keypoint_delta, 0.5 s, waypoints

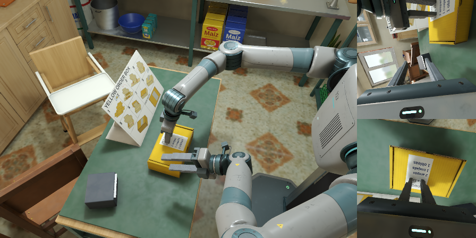R -25 908 599, -9 100 3, -27 0 -96, 28. L -17 785 410, -88 41 24, 39 91 -11, 60. Base. Camera 1004, 2 79 61, 100 -2 0

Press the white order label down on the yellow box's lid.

R538491489 L500500500
